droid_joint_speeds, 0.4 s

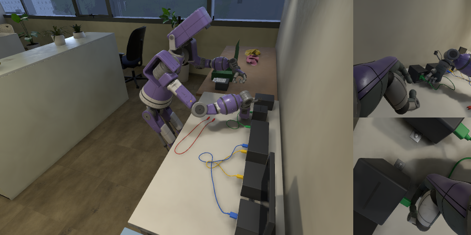R joints 70 11 -39 72 57 -87 125, 565 35 34, 1 90 -43, 1 -43 -90, 0, tips 16 37 106, 19 52 109, 6 45 63, -10 43 55. L joints 30 57 -2 98 117 -58 -10, 465 244 141, -11 -79 -60, -94 29 -21, 9, tips 18 -30 106, 18 -64 108, 6 -44 74, -10 -40 66. Torso joints 446. Base. Camera 577 -1213 817, -33 75 -57, 93 37 -6

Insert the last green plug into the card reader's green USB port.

[0.00, 0.00, 0.00, 0.00, 0.00, 0.00, 0.00, 0.94, -0.004, -0.064, 0.030, -0.015, 0.076, 0.034, 0.000, -0.006, 0.024, 0.000, -0.005, 0.023, 0.00, 0.00, 0.00, 0.00, 0.00, 0.00, 0.00, 0.91, 0.000, 0.000, 0.000, 0.000, 0.000, 0.000, 0.000, 0.000, 0.000, 0.000, 0.000, 0.000, 0.000, 0.000, 0.000, 0.000]
